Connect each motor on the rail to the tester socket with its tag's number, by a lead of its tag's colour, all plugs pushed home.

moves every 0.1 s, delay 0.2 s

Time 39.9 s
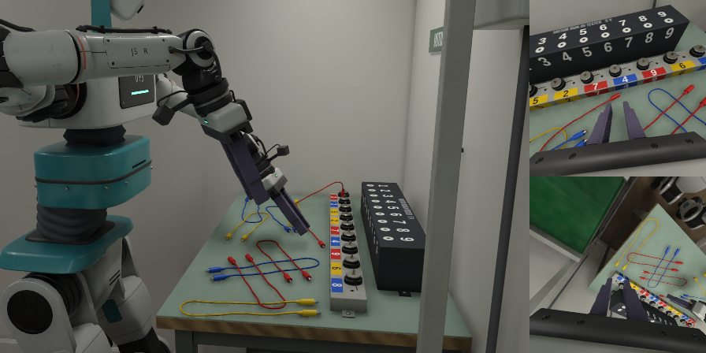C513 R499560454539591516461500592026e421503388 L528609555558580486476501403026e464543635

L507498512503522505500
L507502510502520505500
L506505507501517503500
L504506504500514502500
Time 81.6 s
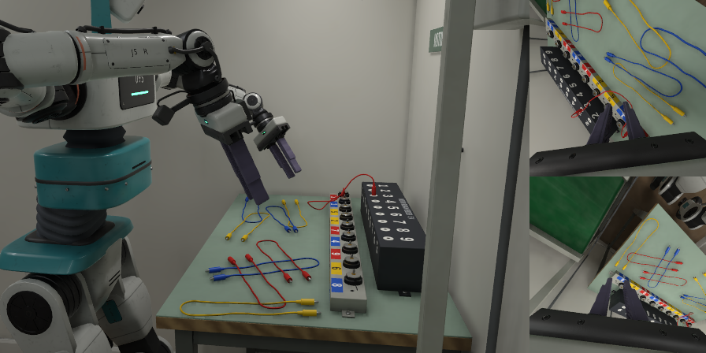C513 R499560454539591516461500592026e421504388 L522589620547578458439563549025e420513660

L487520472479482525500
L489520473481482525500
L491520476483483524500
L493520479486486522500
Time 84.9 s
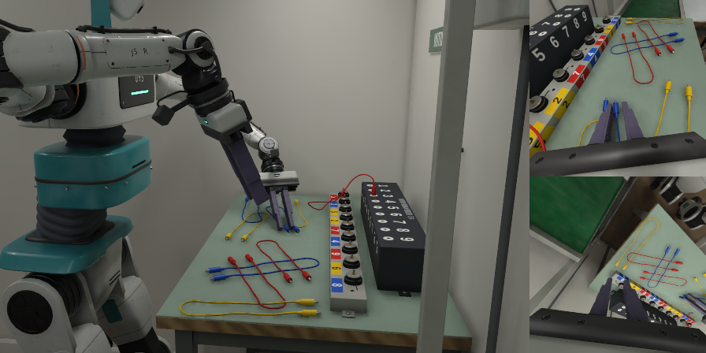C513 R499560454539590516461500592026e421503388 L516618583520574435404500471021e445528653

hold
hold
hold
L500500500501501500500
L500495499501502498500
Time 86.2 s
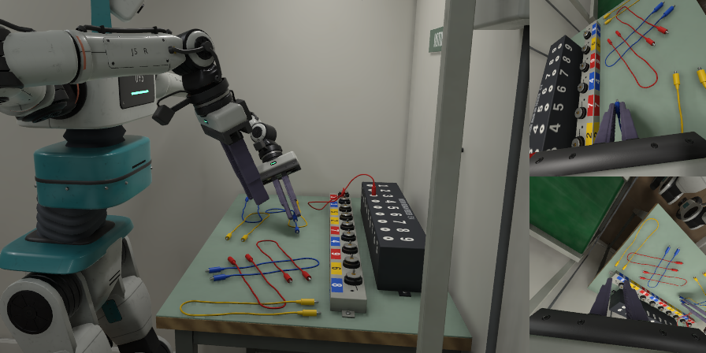C513 R499560454539591516461500592026e421503388 L523605572535578448412546509011e446524653

L522488470524522476500
L523491470526521477500
L523493470527521478500
L524495470528521481500
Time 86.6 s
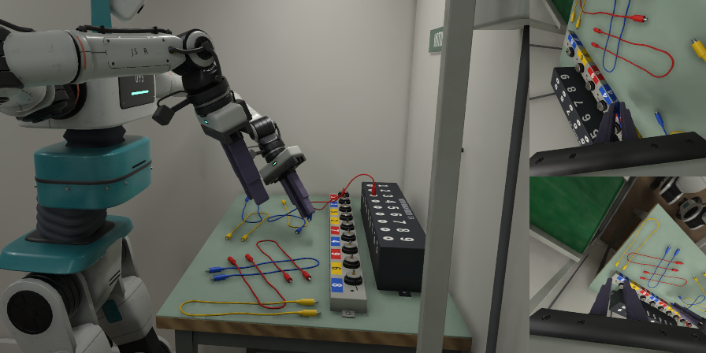C513 R499560454539591516461500592026e421503388 L532600558549578462444562555011e459524646

L523498472528520483500e537498459
L522501475527518485500e533496458
L521503479525516488500e527498459
L518506483521513491500e520498466
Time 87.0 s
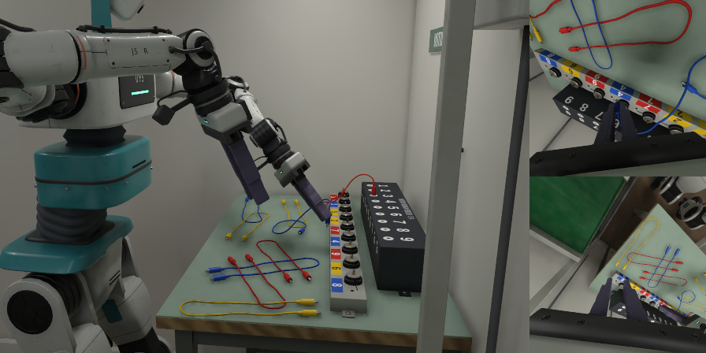C513 R499560454539591516462500592026e421503388 L542599545562575478483541590011e475525630

L515508487518511492500e515500470
L512508492515509494500e511499476
L509508496511507496500e507500483
L506506498507504498500
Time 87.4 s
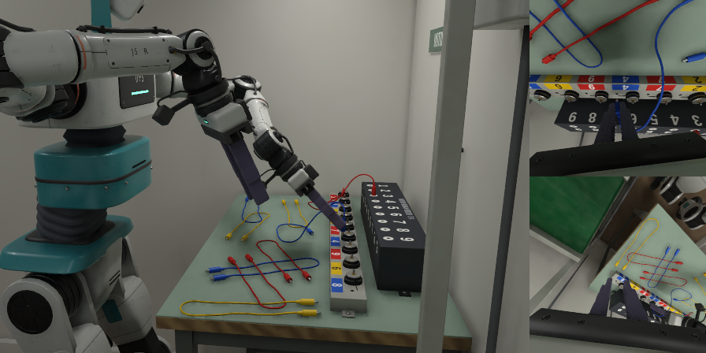C513 R499560454539591516461500592026e421503388 L550601538569572489505511599011e485524614

L503504499504502499500
L501502500502501499500
L500501500501501500500
hold
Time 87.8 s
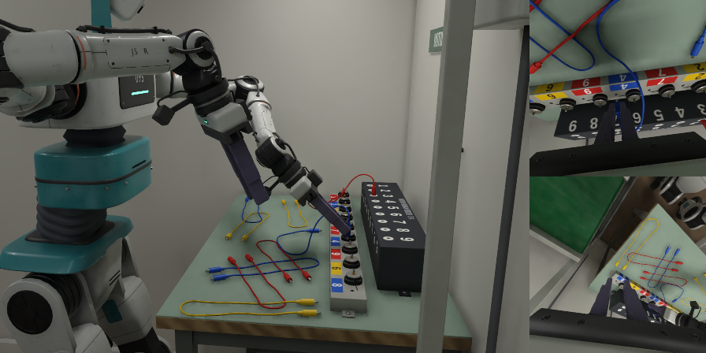C513 R499560454539591516461500592026e421503388 L552603537571570492511500599011e487524609

hold
hold
L500502500
L500505500
L499508499
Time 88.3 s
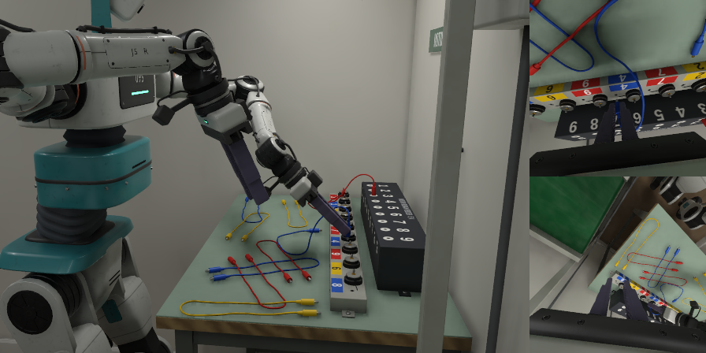C513 R499560454539590516461500592026e421503388 L552604537570570492512500599011e487525609

L499508499
L500508500
L500509501
L498511501500500499500
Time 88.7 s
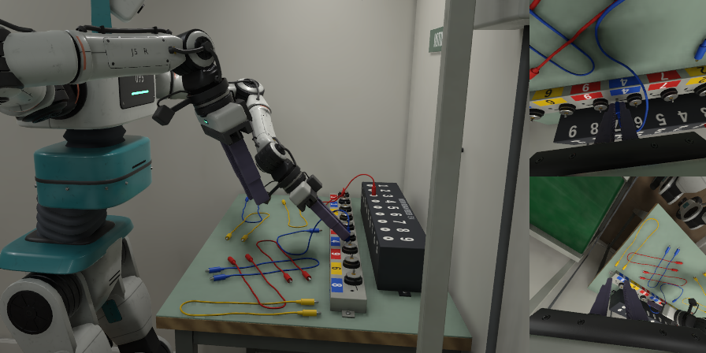C513 R499560454539591516461500592026e421503388 L552607537571570492512500599011e487527608

L496515501500500498500
L495520502500500498500
L494524502500500500500
L494522502501500505500
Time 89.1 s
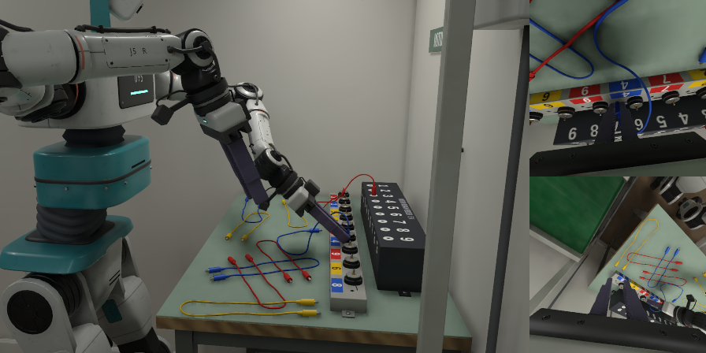C513 R499560454539590516461500592026e421503388 L552609537574566492511500599011e487529608

L495521502502500511500e503496494
L496520502502500514500e504490495
L497519502502501514500
L497519502501501512500
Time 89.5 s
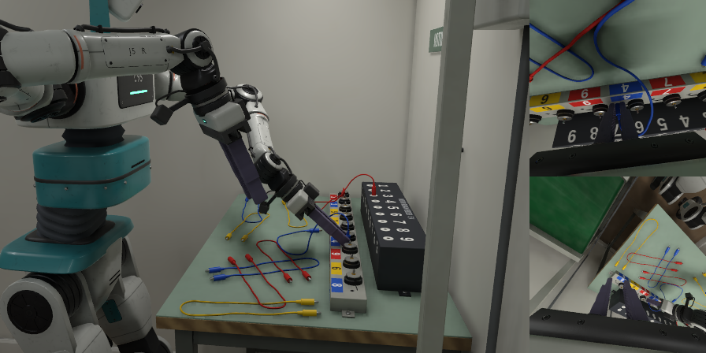C513 R499560454540590516461500592026e421503388 L552610537573568492511500599011e487531607

L497517502501500509500
L498510501501500503500
L500503501500500499500
L500500500499500497500
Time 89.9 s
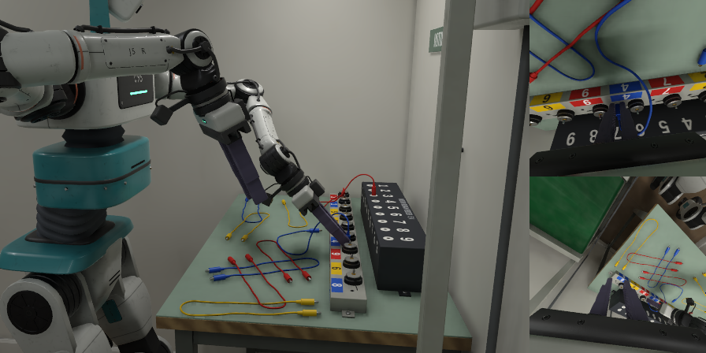C513 R499560454539590516461500592026e421504388 L552610537567574492511500599011e488527607

L500498500499500496500
L501497500500500497500
L501497500500500498500
hold
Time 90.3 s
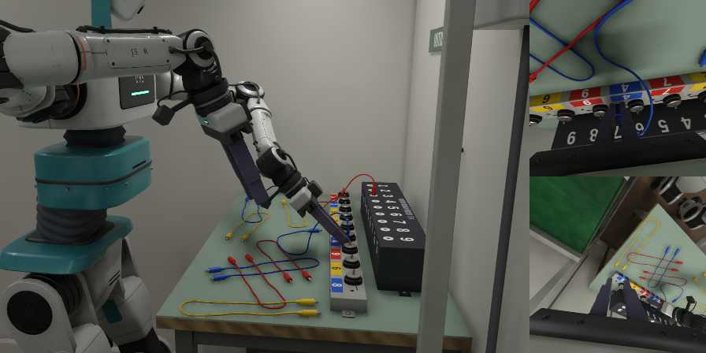C513 R500560454539591516461500592026e421504388 L552610537570571492511500599011e487528607

hold
L500500500500500500500
hold
hold
hold
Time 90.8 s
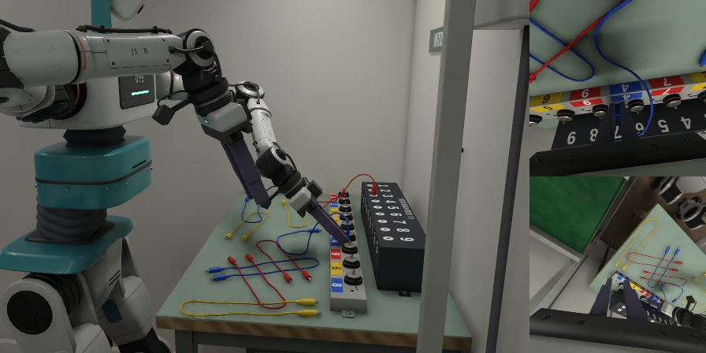C513 R499560454539591516461500592026e421503388 L552610537570571492511500599011e487528607

hold
hold
hold
hold
L500500500500500500511
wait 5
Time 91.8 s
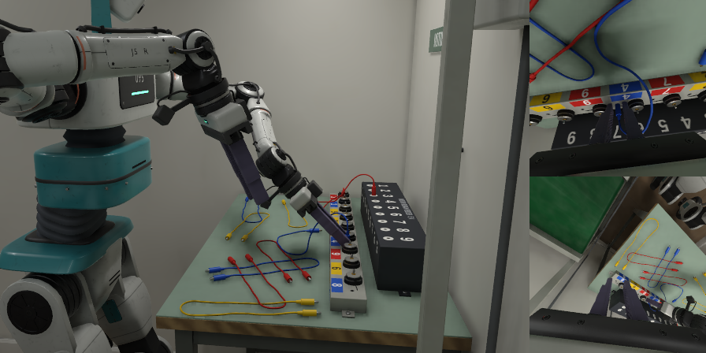C513 R499560454539591516461500592026e421503388 L552610537570571492511500599022e487528607

hold
L500500499500500499500e495515505
Le490527510
Le488530509
Le487529508
Le487529505
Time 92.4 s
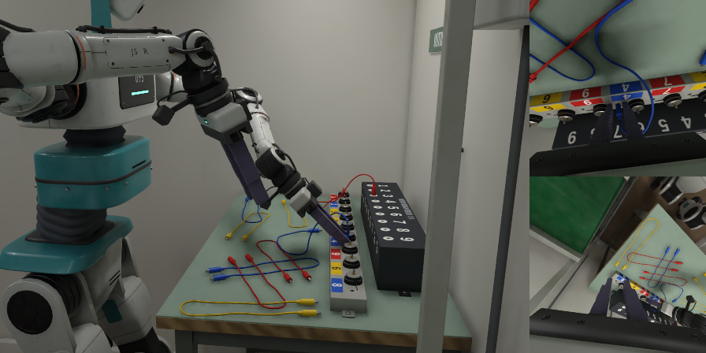C513 R499560454539591516461500592026e421504388 L552610537570571492511500599022e485534609

Le486528503
Le485528502
Le484528500
Le484528498
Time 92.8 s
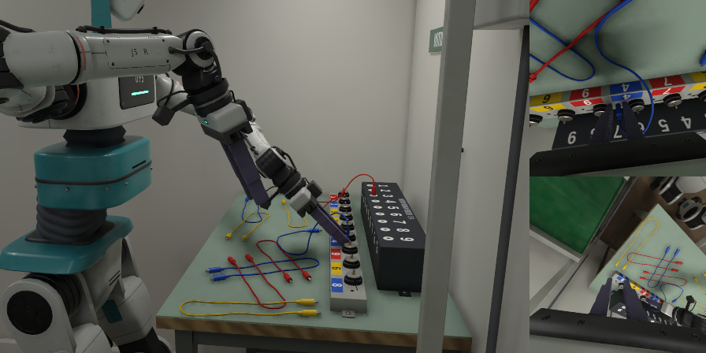C513 R499560454539591516461500592026e421503388 L552610537570571492511500599022e479547612

Le483527495
Le482527493
Le482525492
Le487518494
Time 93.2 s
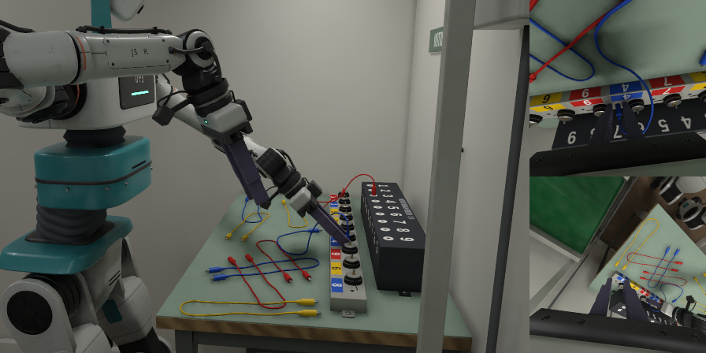C513 R499560454539590516461500592026e421503388 L552610537570571492511500599022e470562610

hold
L500500500
hold
hold
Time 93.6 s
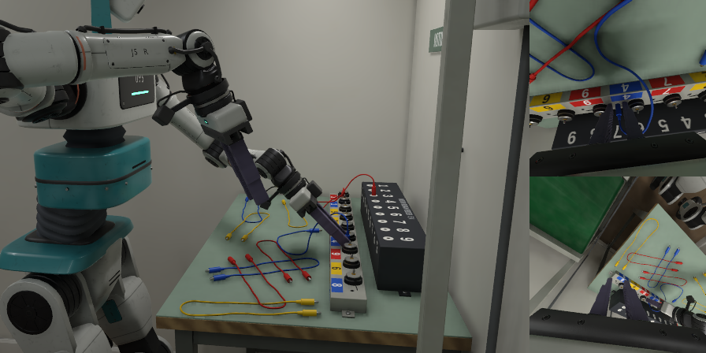C513 R499560454539591516461500592026e421504388 L552610537570571492511500599022e467566608

L496493501
L491485503502502500500
L485481508510509499500
L481482513519517498500
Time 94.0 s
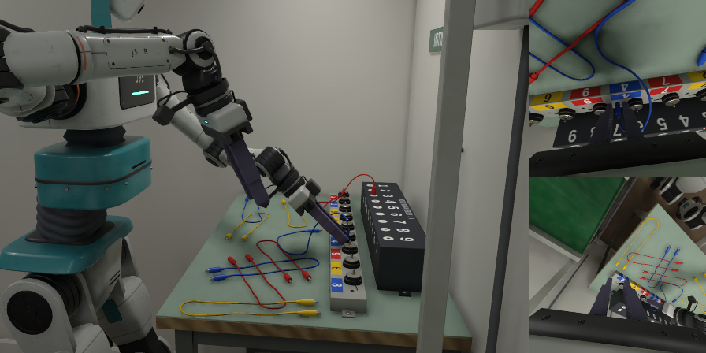C513 R499560454539591516461500592026e421504388 L550607538570571492513499599022e467566609

L481485516526524497500
L481488518532528498500
L482491521534530498500
L484493522534531498500e503472523
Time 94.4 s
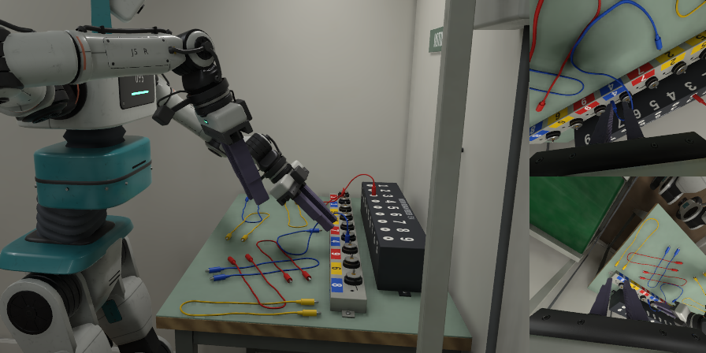C513 R499560454539590516461500592026e421504388 L541600545571571495543463582022e469558619

L484496524534531499500e502472522
L485497524534530500500e500475520
L486499525534530500500e497477519
L486501525534531500500e495478518
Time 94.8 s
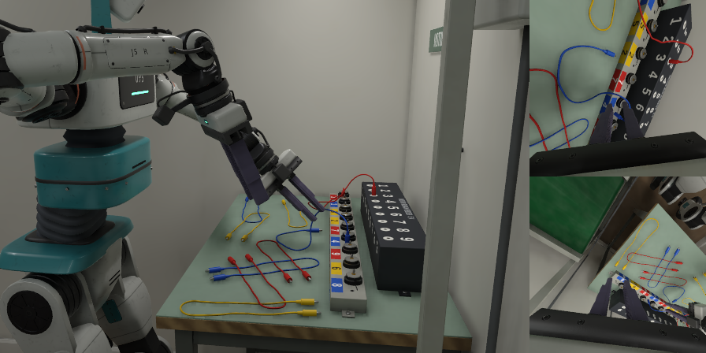C513 R499560454539591516461500592026e421504388 L535598554571571498567434534022e469549627

L487503525534531500500e494479517
L488504526534530501500
L489506526534530502500
L490508525533529502500
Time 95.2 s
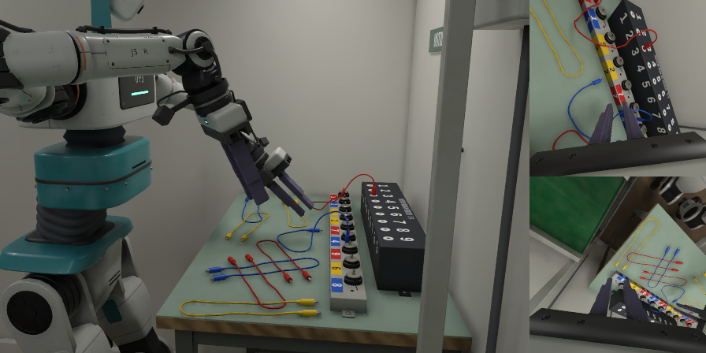C513 R499560454539591516461500592026e421504388 L528599566570571503565437457022e466537637

L492510522530527502500
L494512519527525502500
L497512515524521502500
L499512511520517502500
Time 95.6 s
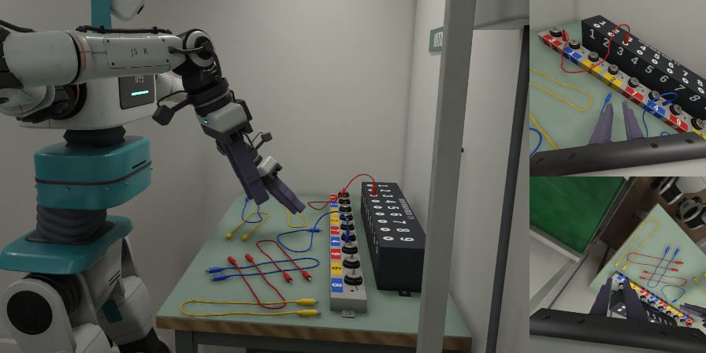C513 R499560454539590516461500592026e421504388 L525602575570571506541466415022e463532641

L501511506516514502500
L502509504512511501500
L501506502508507501500
L500504501505504501500
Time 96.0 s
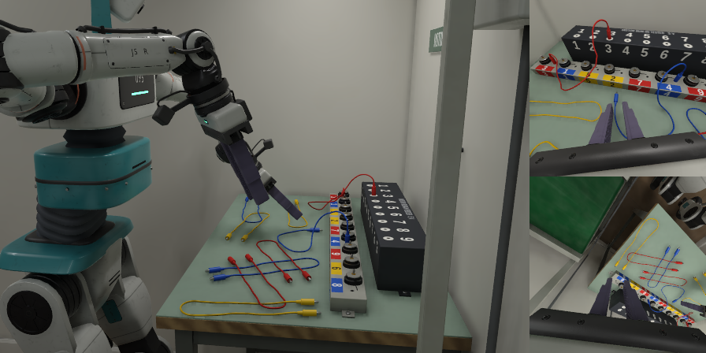C513 R499560454539591516461500592026e421504388 L525608580570571509517496402022e463531642

L501502500502502500500
hold
hold
hold
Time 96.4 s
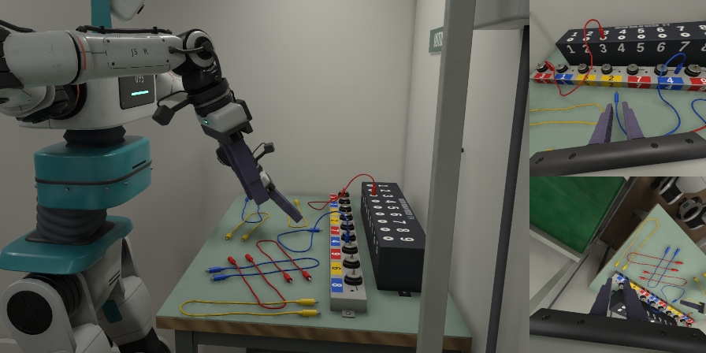C513 R499560454539591516461500592026e421504388 L525609580570571509513500401022e463531641

L503500501500501501500
L508501502500502501500
L515504503500503501500
L519508503500504501500
L519510503500505501500e502496499
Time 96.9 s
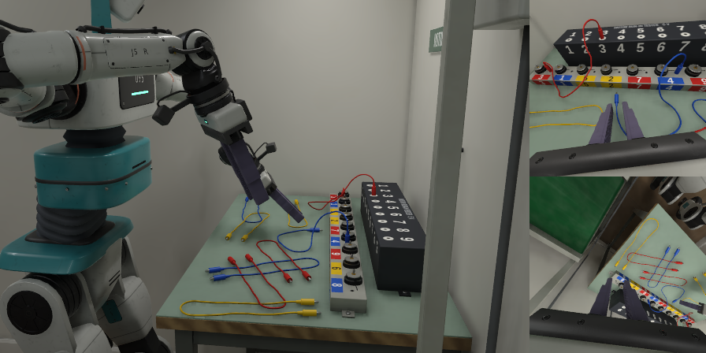C513 R499560454539591516461500592026e421504388 L527610580570571508511500401022e463530642

L517512502499505502500
L513513502499504502500
L509512502500503501500
L504509501
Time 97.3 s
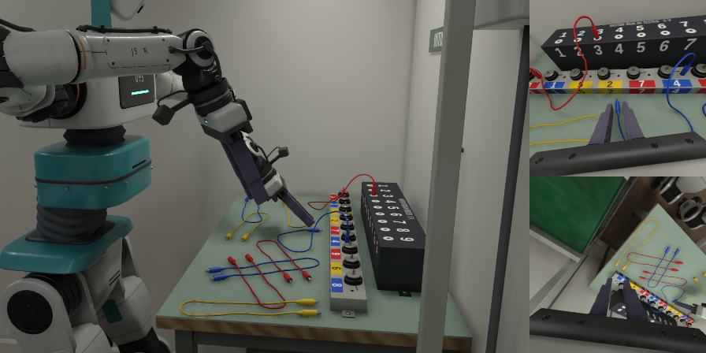C513 R499560454539590516461500592026e421503388 L535614581568573503504500400022e464529641

L501505499500501500500
L500502500500501500500
L500501500
hold
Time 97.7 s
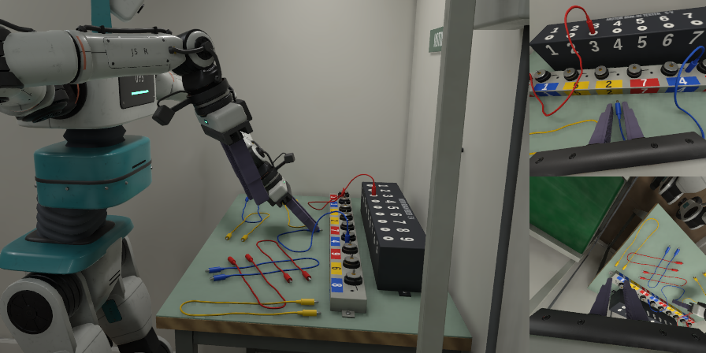C513 R499560454539591516461500592026e421503388 L537618582568574501501500400022e464530640

hold
L500500500500500500478
hold
hold
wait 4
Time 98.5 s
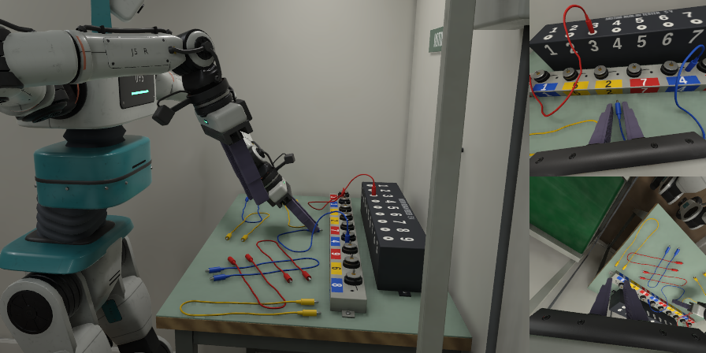C513 R499560454539591516461500592026e421503388 L537618582568574501501500400021e464530640

hold
L500499500
L500494500497498500500
L501489499494494500500
L503484499487486500500
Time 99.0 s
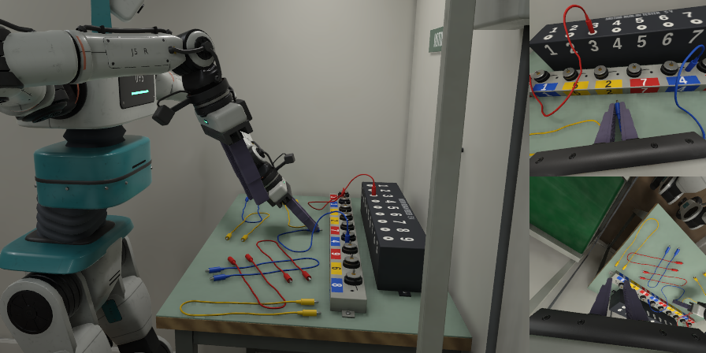C513 R499560454539591516461500592026e421503388 L537618582568574501501500400010e464530641

L505480500479478500500
L508476499473473500500
L512474498470469500500
L515474498469468500500
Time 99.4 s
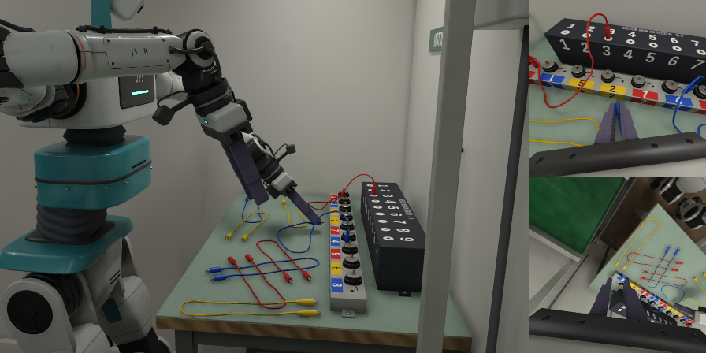C513 R499560454539591516461500592026e421503388 L539610582568574499526475407010e461529643

L517476498468468500500
L518477498468468500500e502498499
L520477497468468501500
L521478496468468501500
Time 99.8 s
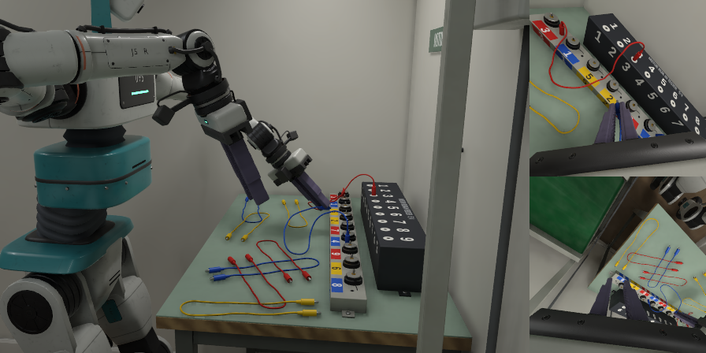C513 R499560454539591516461500592026e421503388 L546599581568573497563439451010e461529644

L522480497468468501500
L523481497468468501500
L524483496467468501500
L526486496468468502500
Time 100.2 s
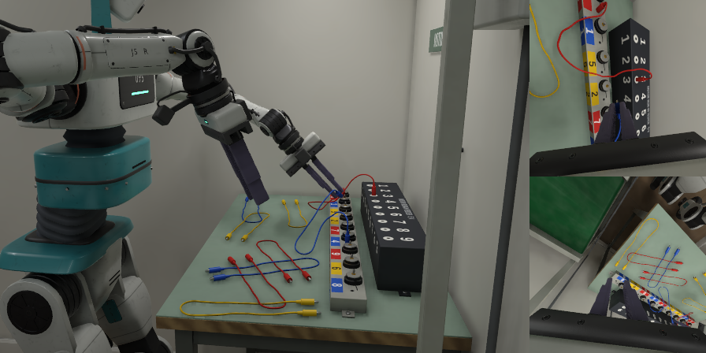C513 R499560454539591516461500592026e421504388 L554590580569572496572431510010e463530642

L527488496469470502500
L525492496471472502500
L523496497474475501500e509507488
L519501498478478501500e508507489
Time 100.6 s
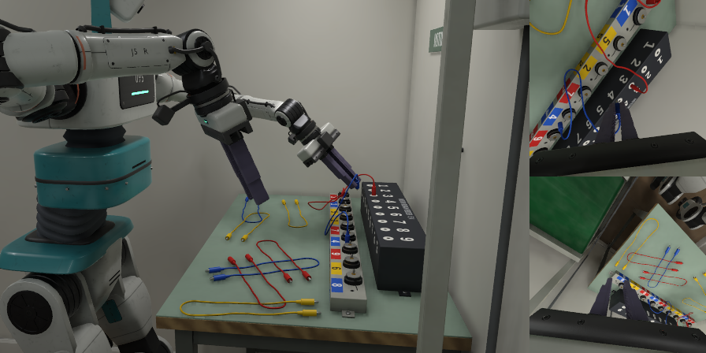C513 R499560454539591516461500592026e421503388 L565584578570572494553455571010e467534637

L516504498481482501500e506508490
L512506498484486501500
L508506499488489501500
L505505499492492501500
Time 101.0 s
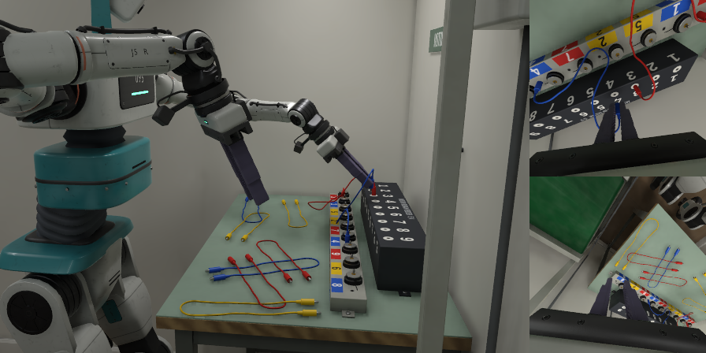C513 R499560454539591516461500592026e421504388 L574584577570571492525486596010e471537632

L503503500496495500500
L501501500498498500500
hold
hold
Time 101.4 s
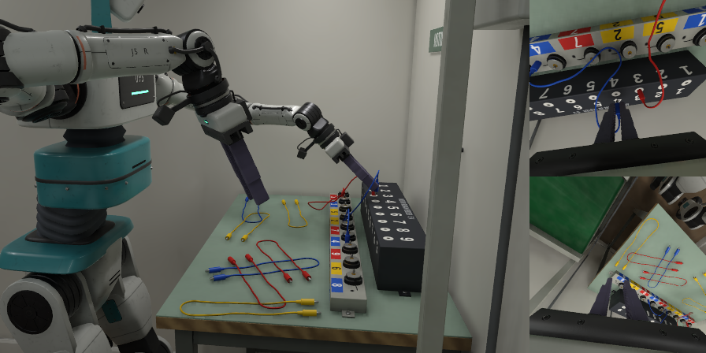C513 R499560454539591516461500592026e421503388 L577586577570571492512500599010e471540630

L500500500
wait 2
L500504500
L500508500
L500510500
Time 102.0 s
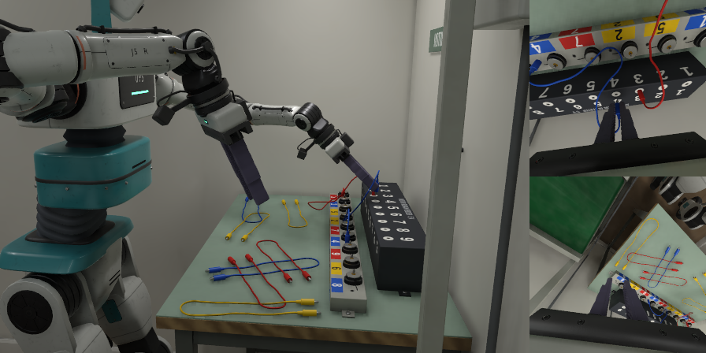C513 R499560454539591516461500592026e421503388 L577586577570571492512500599010e471540630

L500509500
L500508500
L499508500
L498511501500500499500
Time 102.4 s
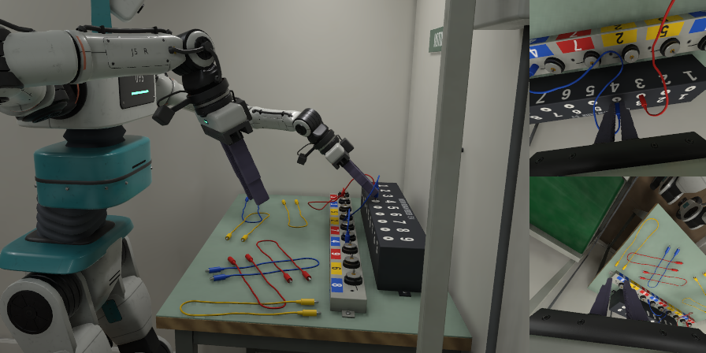C513 R499560454539591516461500592026e421503388 L577590577570570492512500599010e471542629

L497515501500500498500
L496520502500500498500
L495525502500500500500
L496525503501500505500
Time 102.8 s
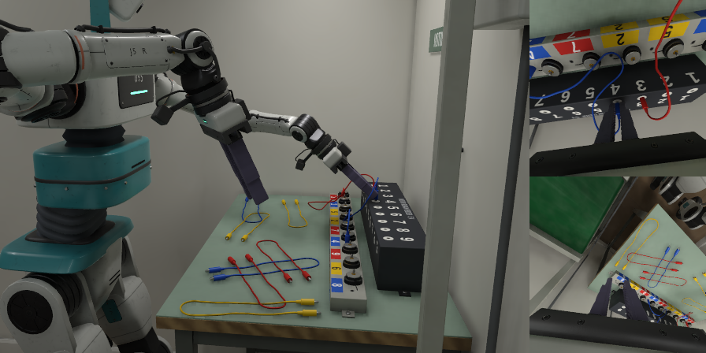C513 R499560454540590516461500592026e421503388 L577592576575565491512500599010e468544631

L496522502501499510500
L497522502502499514500
L497522502503500515500
L497521502502500513500
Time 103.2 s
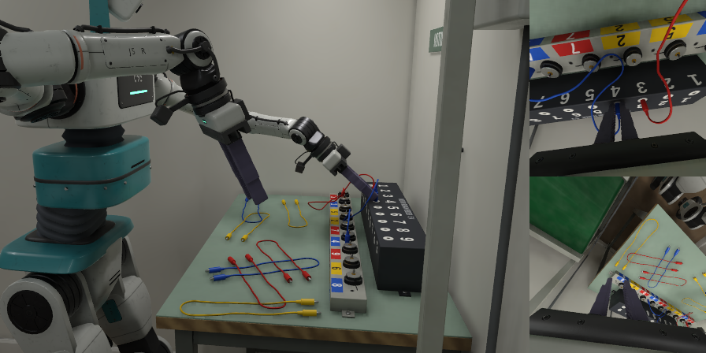C513 R499560454540590516461500592026e421503388 L577593576572569491512501599011e470543629

L498520502502500509500
L499513501501500503500
L500506501501500499500
L500502500500500497500
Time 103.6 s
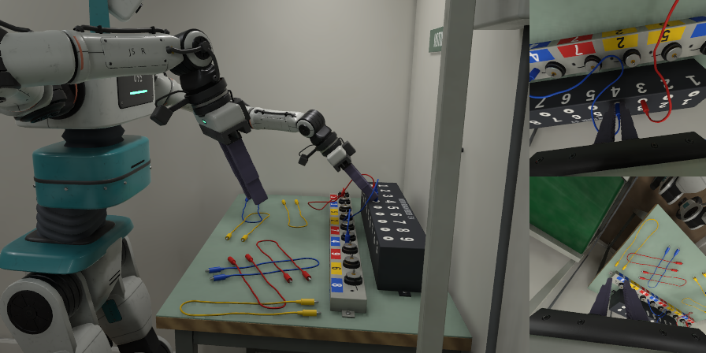C513 R499560454540590516461500592026e421503388 L577593576567574492512500599010e472542628

L500500500500500497500e498498504
L501500500500500498500
hold
hold
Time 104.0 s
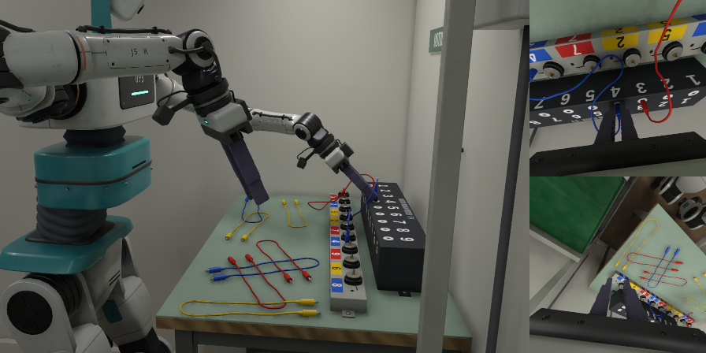C513 R499560454539590516461500592026e421504388 L577593576570571492512500599010e471542629

L501499500500500499511
hold
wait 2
L499500500
L495497502
